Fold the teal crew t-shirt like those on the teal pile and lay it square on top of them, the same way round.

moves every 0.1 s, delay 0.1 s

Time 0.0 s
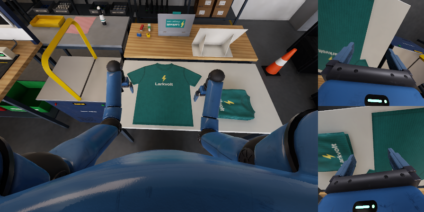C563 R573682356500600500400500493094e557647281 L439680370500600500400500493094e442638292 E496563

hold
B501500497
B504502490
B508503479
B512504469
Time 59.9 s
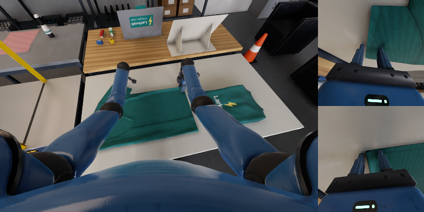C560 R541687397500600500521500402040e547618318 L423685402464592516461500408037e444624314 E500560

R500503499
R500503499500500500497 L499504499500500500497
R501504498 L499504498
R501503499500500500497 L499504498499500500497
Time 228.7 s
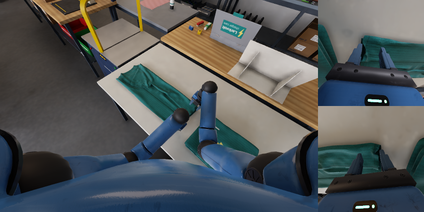C560 R561688357491599509570512430050e556648275 L525688321500598518430488570050e464650262 E500560

R503515496 L503508495499499501500
R502514496 L503508496499500501500
R502510497 L502507497499500501500
R501507499
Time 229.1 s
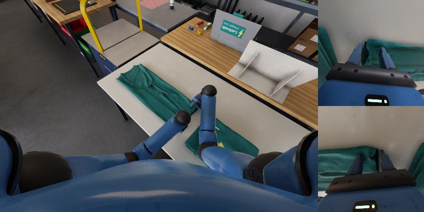C560 R562694356491599509570512430049e556649273 L526691320499599516429488570050e465650262 E500560

R501506499 L501501500
R501505499 L501502501
R501504499 L501503501
R501503498 L500504501
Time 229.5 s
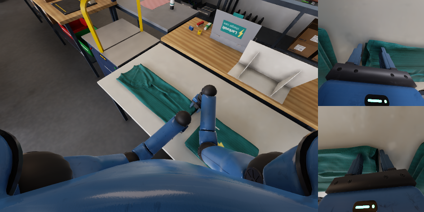C560 R563694356492599508570512430049e556649273 L527692320499599516429488570050e465649262 E500560

L500503501
L500502501
L501502500
L501503500
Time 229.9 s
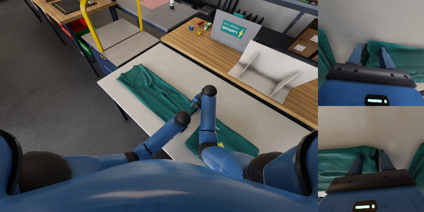C560 R563694356492599509570512430049e556649273 L527693320499599516429488570050e465649262 E500560

hold
hold
R501503499499499500497 L501503500500500500497
hold
hold
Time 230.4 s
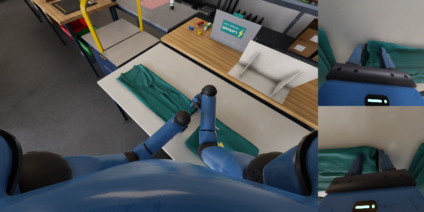C560 R563694356492599508571512431049e556649273 L527693320499599515429489570050e466649263 E500560

R501503499500500501500 L500503501501500501496
L500503501501500501497
R500503500500500501497 L499503502501500501500
R499503500500500501500 L499503502501500501497
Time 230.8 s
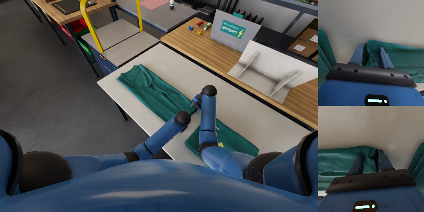C560 R563694356491599508571512431043e556649274 L526693320499599516430488570044e465649263 E500560

R498503501501500501497 L499503502
R498504502501500502500 L499503502502500501497
R498504502501500502497
L499503502501500501497
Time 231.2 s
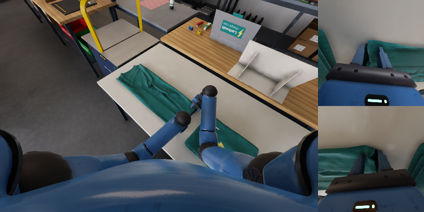C560 R562694356490599509571514431038e556649273 L526693321498599517430486570038e465649263 E500560

R498503502501500502497 L498504503501500502500
R497503503 L498503503502500502497
R497504503501500502497
R497504503502500502500 L498504503501499501497
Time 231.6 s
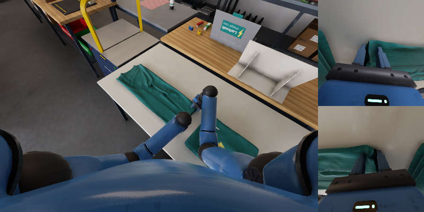C560 R562694356489599510571515431033e556649273 L526693321496598518430484570032e465649263 E500560

R498503503502500502497 L497504503502499502500
R498503503502500503500 L497503503502500502497
R498504503502500503497 L497504503502500502500
R497504503 L498504503502500502497
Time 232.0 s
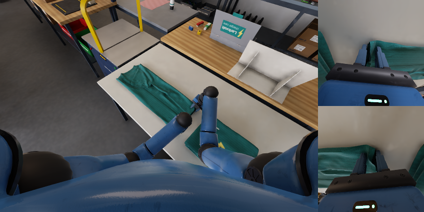C560 R562694357487598512570518431028e556650272 L526693321495598520430482569027e465649263 E500560

R497504503502500502497 L498504503502500502500
R497503503502500503500 L498504503502500502497
R498504503502500503497 L497504504502500503500
R498504503502499503500 L498503503502500503497
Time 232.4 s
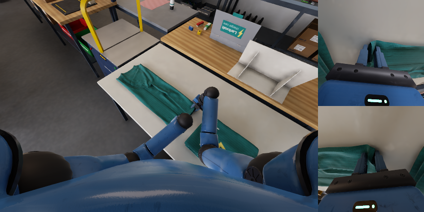C560 R561694357485598514570521431023e556650272 L526693321493597522430479569022e466649262 E500560

R498503503502500503497 L497503504503500503500
R498503503502500503500 L498504503503500502497
R498503503502499502497 L498504503502500502500
L498503503501500501497
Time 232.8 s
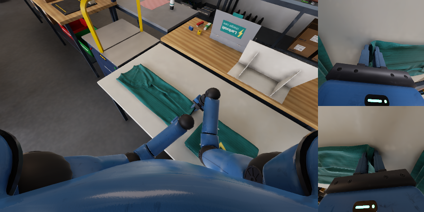C560 R561694357482597517569525432018e557650271 L525693322490596525431475568016e466649262 E500560

R498503503500500501497
L498503503500500500497
R498503503500500501497
L499503503501500501497
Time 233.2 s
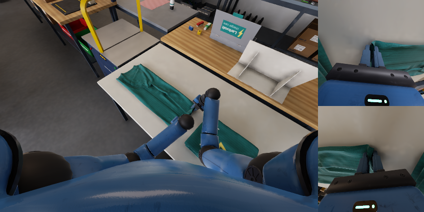C560 R561694357482597517569525432013e557650270 L525693322489596525431475568012e466649262 E500560

R498503503501499500497 L498503503
hold
R498502503500500501497
L498502503
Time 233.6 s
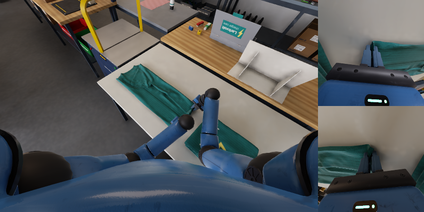C560 R561694358482597518569526432009e556650270 L525694322489596525431474568008e466649262 E500560

R499503502500500500500
L499503502500500500497
hold
hold
